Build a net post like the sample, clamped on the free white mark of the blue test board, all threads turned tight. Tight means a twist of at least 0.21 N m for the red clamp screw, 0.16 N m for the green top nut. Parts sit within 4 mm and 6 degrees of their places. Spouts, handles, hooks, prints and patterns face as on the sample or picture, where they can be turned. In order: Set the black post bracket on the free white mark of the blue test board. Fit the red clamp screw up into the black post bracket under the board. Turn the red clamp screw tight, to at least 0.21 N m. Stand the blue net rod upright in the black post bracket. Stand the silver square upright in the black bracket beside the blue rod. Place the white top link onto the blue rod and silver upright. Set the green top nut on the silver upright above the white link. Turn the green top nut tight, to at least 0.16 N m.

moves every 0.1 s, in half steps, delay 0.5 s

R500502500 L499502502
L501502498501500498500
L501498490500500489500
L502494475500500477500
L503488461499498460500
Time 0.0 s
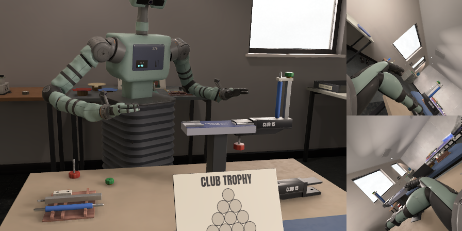C513 R464563572598487515514491401080t513490603i518589604m503590605e361562631 L581560662488484402401506511081t513510603i518411604m503411605e527568769

L500478445497498442500
L492470432496500427500
L480462423493502411500e588492436
L465458418488504396500e600478427
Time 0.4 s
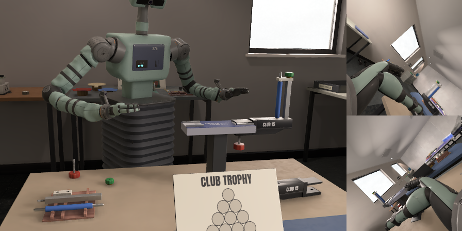C513 R464563572598487515514491401080t513490603i518589604m503590605e361563630 L581559660488485402401512511081t513510603i518411604m503411605e528568769

L451460421482508383500e603466418
L440468430477514373500e603448413
L439484445474522370500e601430411
L451502464472530369500e596414415
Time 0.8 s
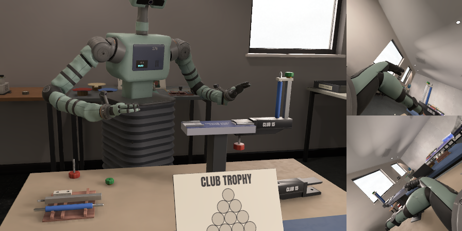C513 R464563572598487515514491401080t513490603i518589604m503590605e361563631 L580552645481491402425565509081t513510603i518411604m503411605e545570756

L477518486475538372500e585400420
L511524506481544379500e572388428
L547520523490544389500e559380440
L580508539501540401500e544384454
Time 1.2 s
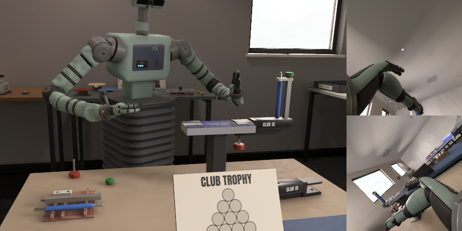C513 R464563571598487515514491401080t513490603i518589604m503590605e361562631 L567545629467499406508600496081t513510603i518411604m503411605e566560737

L601488550511532415500e533384467
L607468557516524429500
L604454560520514443500
L590446557520506456500
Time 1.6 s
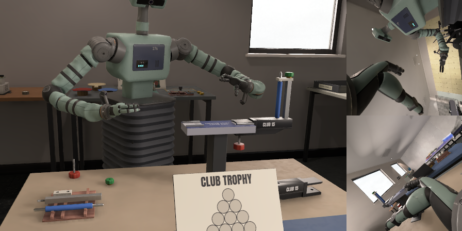C513 R464563571598487515514491401080t513490603i518589604m503590605e361563631 L568551629449525418578553468081t513510603i518411604m503411605e582537721

L573448551516502467500
L553456542512498477500
L534468529509496486500
L516484516505498493500
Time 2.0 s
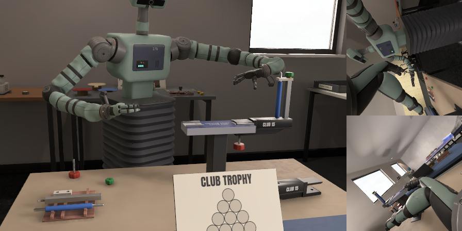C513 R464563571598487515514491401080t513490603i518589604m503590605e361563631 L591546641458559431589511455081t513510603i518411604m503411605e587515717

hold
hold
hold
hold
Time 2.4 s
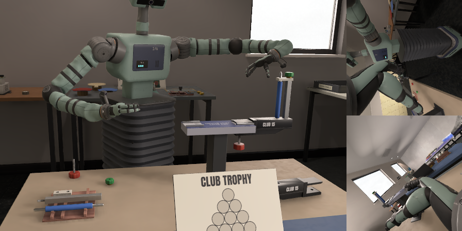C513 R464563572598487515514491401080t513490603i518589604m503590605e361563631 L605536651471572437590499456081t513510603i518411604m503411605e587504717

hold
L495502502
hold
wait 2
B502503496
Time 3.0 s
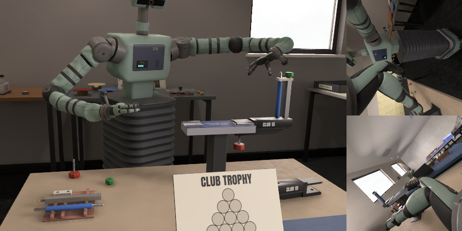C513 R464563572598487515514491401080t513490603i518589604m503590605e361563631 L605536651471573438590498456081t513510603i518411604m503411605e587504717

B507509486
B514517475
B521524464
B526530454
B531536445
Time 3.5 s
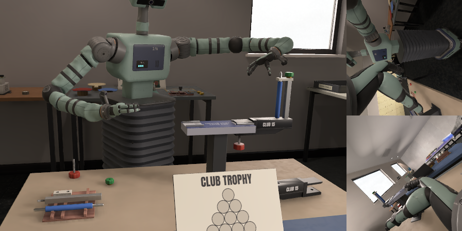C513 R464563572598487515514491401080t513490603i518589604m503590605e361563631 L605536651471573438590498456081t513510603i518411604m503411605e588504717

R502502501 B536541437
B540544431
B542547428
B544548424
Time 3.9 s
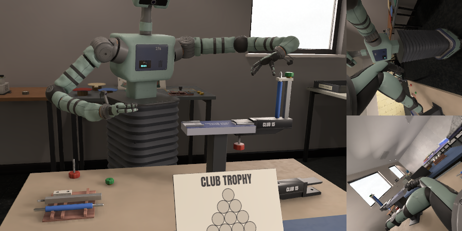C513 R463562571599487506505491401080t513490603i518589604m503590605e368563640 L611535638466573440586498448081t513510603i518411604m503411605e602504701

B545549423
B545549423
B542547426
B540544430
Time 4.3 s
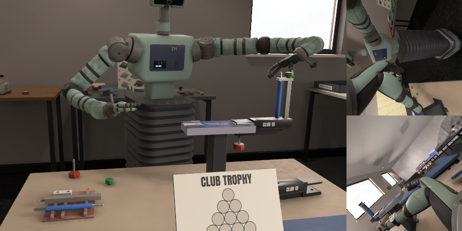C513 R464562570598487486485490402080t513490603i518589604m503590605e384563656 L622536606455572448574498433081t513510603i518411604m503411605e626504667

B536540437
B532536444
B527531452
B522525461
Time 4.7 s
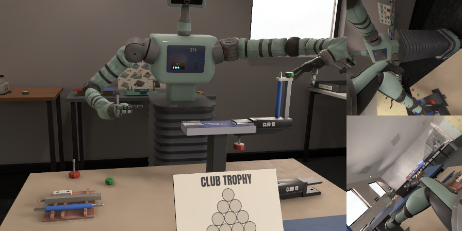C513 R464563565592487464462491408080t513490603i518589604m503590605e406562670 L625536564444573461556498417081t513510603i518411604m503411605e645504625

B515518473
B509511484
hold
hold
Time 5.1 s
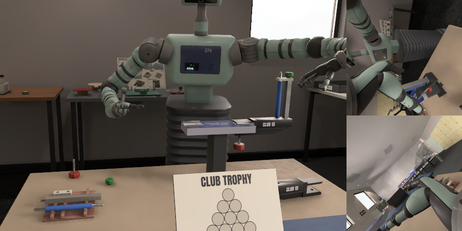C513 R463563563584487447446491416080t513490603i518589604m503590605e424562677 L621536531437573472539498408081t513510603i518411604m503411605e651504590

hold
hold
hold
hold
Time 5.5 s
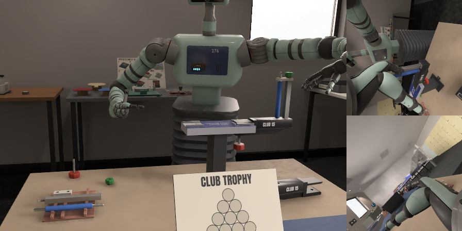C513 R462562563580487441440491421080t513490603i518589604m503590605e430562678 L618536519436573477533498405081t513510603i518411604m503411605e652503579

hold
hold
hold
hold
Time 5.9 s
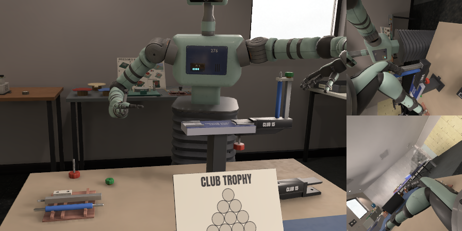C513 R461563563580487441440491421080t513490603i518589604m503590605e430563678 L617536520436573476533498406081t513510603i518411604m503411605e652504579

R499504502 L499504502
R500514500e495506496 L499514502e499510497
R500530500e489516494 L499530502e503526497
R499544502e489528496 L500544500e506538496
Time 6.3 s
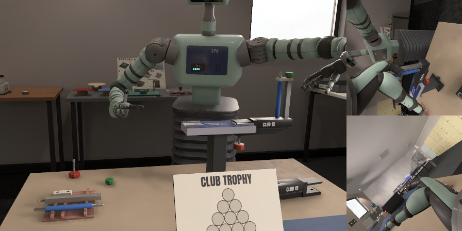C513 R462563563580487441440491421080t513490603i518589604m503590605e430563678 L618536520436573476533498406081t513510603i518411604m503411605e652504579

R500552500502500501500e489532494 L498552499502500501500e506546494
R500552500e491532495 L497552501e508546496
R499546502e493532495 L501544503e509542499
R499540504e492532497 L501540504e509540499
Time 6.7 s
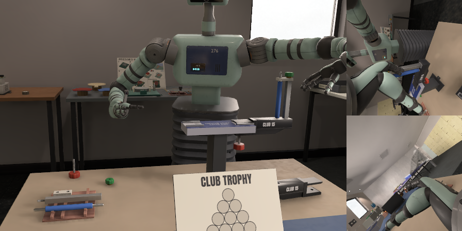C513 R462565563580487441440491421080t513490603i518589604m503590605e429564677 L618538520436573476533498406081t513510603i518411604m503411605e652507579

R499540504e492532497 L499540504e510540497
R499538502e493532495 L499538504e508540496
R499536502e493532495 L499536502e509540499
R499540502e491532495 L499538504e510542497
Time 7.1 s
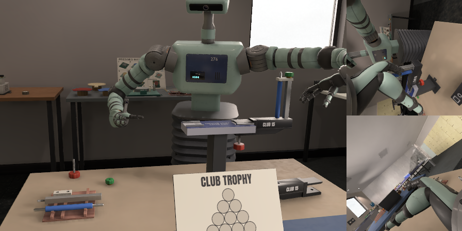C513 R462576562580488441440492420080t513490603i518589604m503590605e428571676 L617550519436573477533499406081t513510603i518411604m503411605e654517578

R501536503498500499500e491532495 L501534504e511542500
R501524503e490526499 L501522504498500499500e509536499
R501508504498500499500 L500506506e506518502
Le501504503
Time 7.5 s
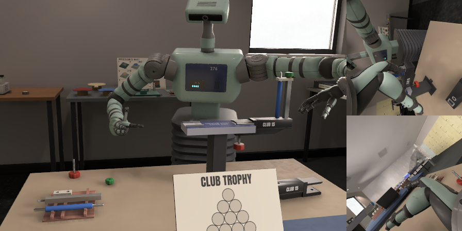C513 R462584563580488441440492420080t513490603i518589604m503590605e426579676 L618558519436573477533499406081t513510603i518411604m503411605e656526578

R499500504
L499504504
hold
Lt500498501i500502501m500502500
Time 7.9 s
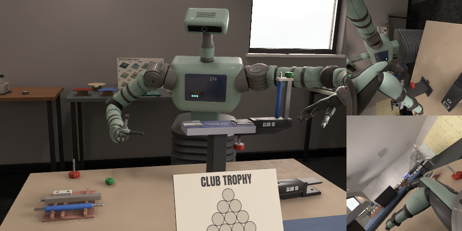C513 R462591563580487441440492421080t513490603i518589604m503590605e425584676 L618564519436573476533498406081t513510603i518411604m503411605e659534579

L496512499t500493501i500507501m500508500
L493522495t500489501i500511501m500512500
L488540487t500493500i500505500m500506500
L480556478502500501500t500495500i500504500m500505500
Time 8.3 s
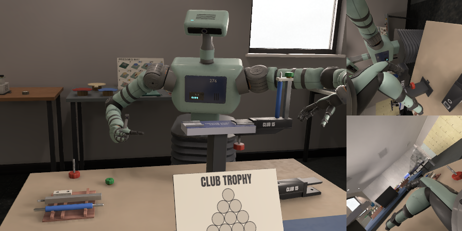C513 R462590563580487441440491421080t513490603i518589604m503590605e425584675 L618563520436573476533498406081t513510603i518411604m503411605e659534579

L473572474t500496500m500502500
L470582470500502500500t500484501i500511501m500507500
L468586470t500498500i500500499m500501500
L466584469500502500500t500503500i500499500
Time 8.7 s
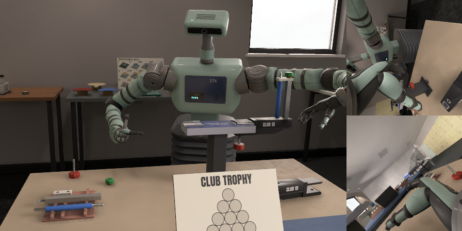C513 R462590563580487441440491421080t513490603i518589604m503590605e425584675 L617567519436573476533498406069t513502605i518420606m504420605e657536577

L469576474
L472566482i500499500
L481548489
L489530494
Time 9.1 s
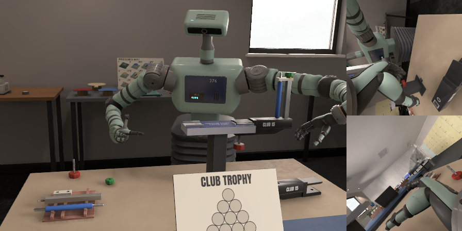C513 R462590563580487441440491421080t513490603i518589604m503590605e425584675 L611583512435573478532500405054t513492605i518427606m504425605e651545569

L494514498
L497506501
hold
hold
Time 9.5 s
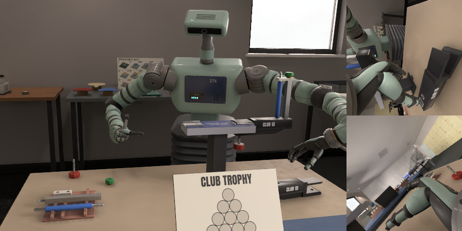C513 R462590563580487441440491421080t513490603i518589604m503590605e425584676 L604599507435573479531500405062t513498605i518423606m504423605e643553563

L497510501
L494522500
L488534498
L486544497501500498500t500499500i500502500m500503500
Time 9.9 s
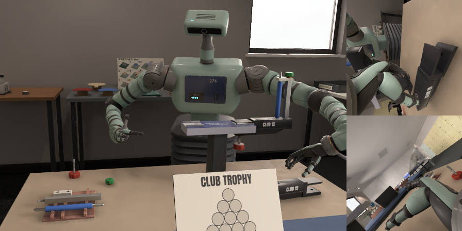C513 R462590563580487441440491421080t513490603i518589604m503590605e425584675 L603601506435573479531500405062t513498605i518423605m504423605e641554562

L486544497t500497500i500504500m500505500
L488538498i500505500m500505500
L492526499t500497500
L495516502t500497500i500505500m500504500
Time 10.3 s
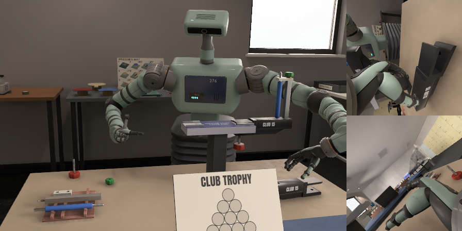C513 R462590563580487441440491421080t513490603i518589604m503590605e425584675 L602604505435573479531500405062t513498605i518423605m504423605e639556561

Lt500497500i500505500m500505500
L499502502t500497500i500505500m500505500
Lt500497500i500505500m500505500
Lt500497500i500505500m500505500
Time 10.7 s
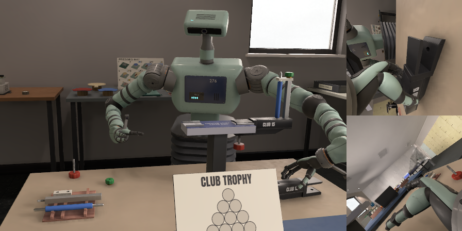C513 R462590563580487441440491421080t513490603i518589604m503590605e425584675 L599613504435573479531500405056t513496605i518427605m504428605e634560559

Lt500497500i500505500m500505500
Lt500496500i500505500m500505500
Lt500496500i500506500m500505500
Lt500500499i500503500m500503500
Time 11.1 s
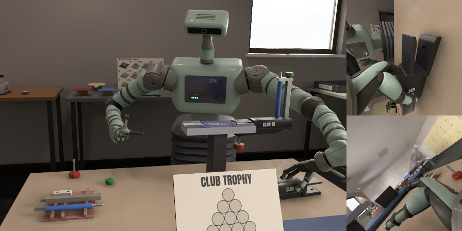C513 R462590563580487441440491421080t513490603i518589604m503590605e425584675 L599614504435573479531500405047t513492605i518433605m504433605e634560559

Lt500488498i500507498m500503499
Lt502474494i499515495m500507497
L499498502t503465490i499520493m500510496
L499492502
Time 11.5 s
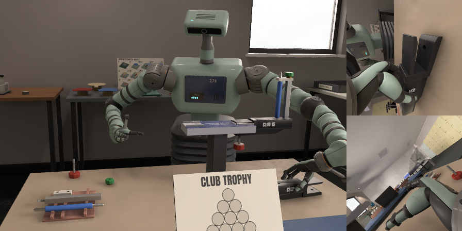C513 R462590563580487441440491421080t513490603i518589604m503590605e425584675 L599614504435573479531500405038t513489605i518438606m504438605e634560559

L501482504t503465489i500522493m500512496
L501470504t502466489
L501458504
L501446503
L499442502
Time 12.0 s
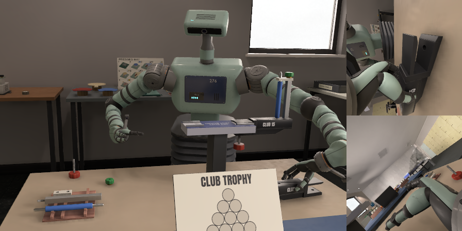C513 R462590563580487441440491421080t513490603i518589604m503590605e425584675 L599614504435574479531500405034t514487604i517441605m504440605e634560559

L499446504
L501460504
L499474502
L499486502
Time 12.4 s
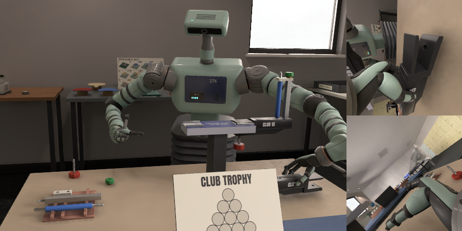C513 R462590563580487441440491421080t513490603i518589604m503590605e425584676 L599607504436574479531500405034t514487604i519440605m503440605e638556560

hold
hold
hold
L496490505
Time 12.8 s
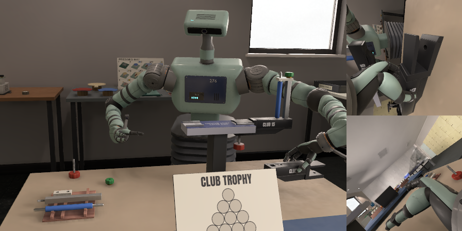C513 R462590563580487441440491421080t513490603i518589604m503590605e425584676 L599597504436574479531500405034t514487604i519440605m503440605e640552561

L491480507
L481464510
L474448512
L469434515
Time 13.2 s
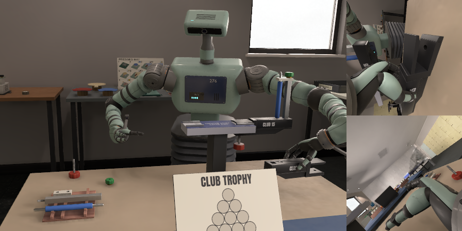C513 R462590563580487441440491421080t513490603i518589604m503590605e425584676 L599596504435573479531500405034t514487604i519440605m503440605e640552561

L465424515
L463422515
L463424515
L463422515
